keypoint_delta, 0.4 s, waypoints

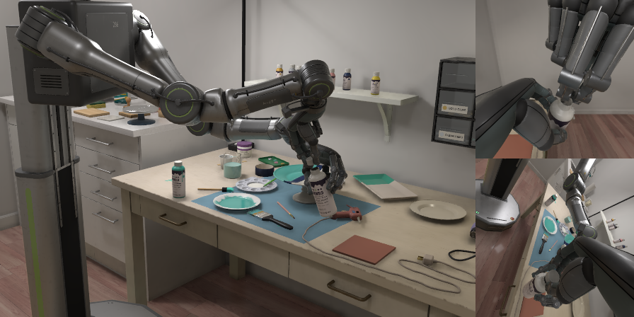R 199 373 1332, 34 94 4, -41 10 91, 21, tips 18 35 148, 29 73 149, 7 74 149, -12 52 67, -26 50 60. L 235 459 1340, -9 73 -67, -85 29 43, 40, tips 19 -23 148, 29 -80 149, 7 -81 150, -12 -51 66, -26 -50 60. Camera 682, 0 27 96, 100 0 0

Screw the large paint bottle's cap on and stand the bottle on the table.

R500500500493502514506498486t503528490i497486495m500487494r500500500l501500500 L496479496512496496487505509t504452484i496523492m499524490r500500500l501501501
